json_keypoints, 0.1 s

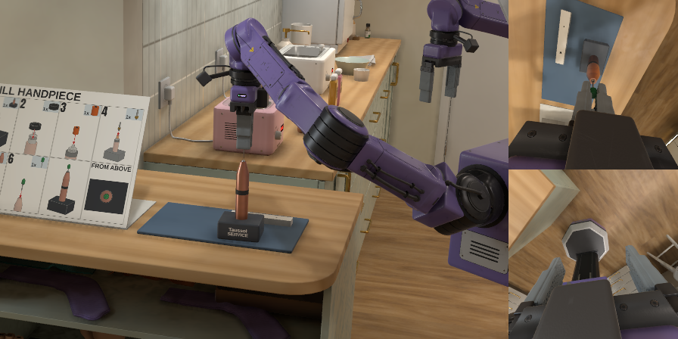R 397 -149 266, 0 0 -100, 0 -100 0, 94. L 489 403 215, 0 0 -100, -61 79 0, 10. Base. Camera -739 1568 676, 68 -67 -29, -69 -72 4
{"right": {"points": [396.8, -148.9, 385.9, 396.9, -91.8, 265.9, 396.8, -205.8, 265.9]}, "left": {"points": [488.8, 403.3, 335.0, 479.2, 414.9, 215.0, 497.8, 390.9, 215.1]}, "base": [0.0, 0.0, 0.000]}

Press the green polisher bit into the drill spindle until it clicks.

{"right": {"points": [396.9, -149.0, 385.8, 397.0, -92.0, 265.8, 396.9, -206.0, 265.8]}, "left": {"points": [489.0, 403.4, 327.9, 482.5, 410.9, 207.9, 494.8, 395.1, 207.9]}, "base": [0.1, 0.0, 0.000]}
